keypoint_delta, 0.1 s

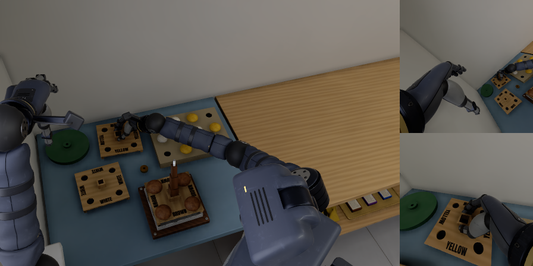R -236 1162 952, -57 81 -16, -27 0 96, 27, tips 15 24 124, 24 67 126, 7 67 125, -9 40 59, -21 40 53. L -272 605 541, -4 94 33, 10 34 -94, 96, tips 15 12 123, 21 -106 124, 4 -106 125, -13 -107 122, -28 -104 102. Base. Camera 1199, 5 77 64, 100 -7 0

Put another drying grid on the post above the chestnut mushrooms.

R500491500496499515504499486t502521495i499488497m499491497r500501498l500501499 L500500500
